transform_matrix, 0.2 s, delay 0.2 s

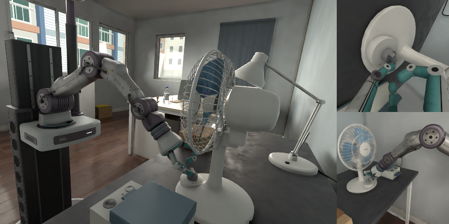R 669 52 66, 71 6 -70, 69 -25 68, 9, tips 0 -1 124, 14 8 91, -14 8 91. Camera 833 -365 326, -50 84 -20, 85 52 7
matrix: 0.134 0.694 0.707 0.669 0.967 -0.247 0.059 0.052 0.216 0.676 -0.705 0.066; gripper: 0.009; thumb: 0.000 -0.001 0.124; index: 0.014 0.008 0.091; middle: -0.014 0.008 0.091

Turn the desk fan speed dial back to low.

matrix: 0.133 0.692 0.709 0.671 0.967 -0.248 0.061 0.053 0.218 0.678 -0.702 0.065; thumb: 0.000 0.003 0.123
